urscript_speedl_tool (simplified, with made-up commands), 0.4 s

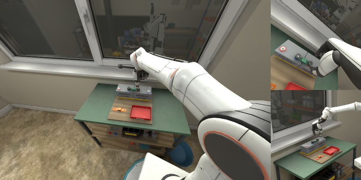R 22 453 558, 0 100 -1, 13 1 99, 33, tips 21 29 177, 21 104 178, 9 62 105, -14 57 94, -31 56 84. Camera 644, 0 69 73, 100 0 0

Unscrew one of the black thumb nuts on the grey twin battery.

speedl(in_tool([-0.006, 0.014, 0.004, 0.01, 0.00, -0.01]), a=5)
rq_move(194)
set_thumb([0.000, 0.000, 0.000])
set_index([0.000, 0.000, 0.000])
set_middle([0.000, 0.000, 0.000])
set_ring([0.000, 0.000, 0.000])
set_little([0.000, 0.000, 0.000])
